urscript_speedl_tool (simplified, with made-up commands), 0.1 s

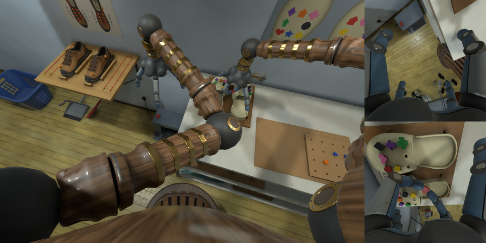R 288 727 595, 0 100 0, -91 0 -42, 18, tips 0 -18 162, 137 0 165, 0 20 163, -136 0 165. L -108 600 534, 0 100 0, 100 0 -4, 195, tips 0 110 179, 110 0 179, 0 -110 179, -110 0 179. Base. Camera 858, 0 88 48, 100 0 0

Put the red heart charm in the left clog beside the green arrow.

right: speedl(in_tool([-0.216, 0.106, -0.008, 0.00, 0.00, 0.00]), a=5)
right: rq_move(235)
right: set_thumb([0.000, 0.000, 0.000])
right: set_index([0.000, 0.000, 0.000])
right: set_middle([0.000, -0.005, -0.012])
right: set_ring([0.000, 0.000, 0.000])
left: speedl(in_tool([0.000, 0.000, 0.000, 0.00, 0.00, 0.00]), a=5)
left: rq_move(0)
left: set_thumb([0.000, 0.000, 0.000])
left: set_index([0.000, 0.000, 0.000])
left: set_middle([0.000, 0.000, 0.000])
left: set_ring([0.000, 0.000, 0.000])
set_base([0.000, 0.000, 0.00])
